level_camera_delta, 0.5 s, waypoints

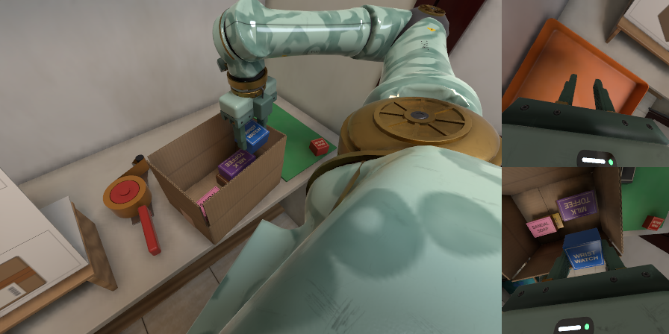R 3 334 368, 6 100 4, 68 -7 73, 55. L -520 364 -289, -36 90 23, 54 -1 84, 32. Base. Head -57 50. Camera 547, 0 77 64, 100 0 0

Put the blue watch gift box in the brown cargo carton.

R503619496483500491494 L500500500 B500500500 E500500
